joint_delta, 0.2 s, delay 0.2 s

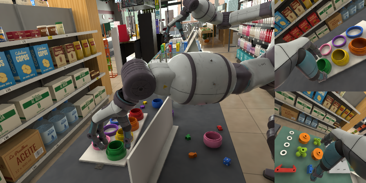R joints 104 22 -67 102 47 -98 67, 763 59 272, 0 0 -100, 100 0 0, 119, tips 21 -14 152, 30 130 154, 6 130 155. L joints 42 62 23 49 59 -67 -29, 558 999 52, 0 0 -100, -94 -34 0, 63, tips 21 -13 154, 30 -95 155, 6 -96 155. Torso joints 466. Base. Camera 179 1320 402, 58 -73 -35, -80 -58 -12

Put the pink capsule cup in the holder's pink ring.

R500500500501500500500500t500500500 L487530520549510448527522t500509500i500486500m500488500 B500500500
